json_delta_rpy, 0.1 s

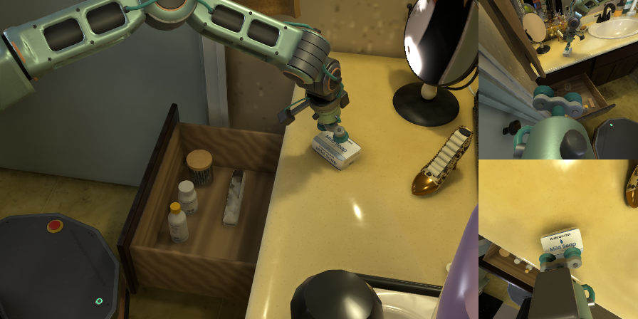R 698 -432 833, 28 0 -96, 9 -100 2, 40. L 486 59 1085, 46 -71 -52, -88 -30 -37, 40. Camera 23 -1140 1803, 36 57 -74, 83 -55 -3

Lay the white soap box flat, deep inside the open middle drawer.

{}
